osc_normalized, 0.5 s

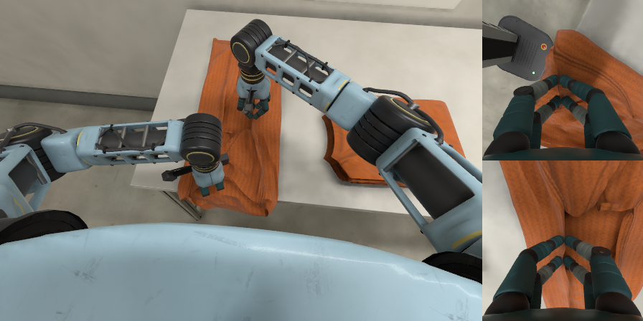R 517 7 856, 0 -8 -100, 5 100 -8, 0, tips 19 -6 132, 19 10 132, -19 8 133, -19 -7 133. L 287 108 849, 0 8 -100, 89 45 4, 0, tips 20 2 130, 19 -12 133, -19 -7 133, -19 6 131. Base. Head 6 66. Camera 113 7 1391, 40 4 -91, 10 -99 0

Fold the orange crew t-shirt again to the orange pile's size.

[0.001, 0.071, -0.137, -0.016, 0.016, 0.040, 1.00, 0.000, 0.000, 0.000, 0.000, 0.000, 0.000, 0.000, 0.000, 0.000, 0.000, 0.000, 0.000, -0.010, -0.064, -0.098, -0.081, -0.035, -0.084, 1.00, 0.000, 0.000, 0.000, 0.000, 0.000, 0.000, 0.000, 0.000, 0.000, 0.000, 0.000, 0.000, 0.000, 0.000, 0.000, 0.000, 0.000]
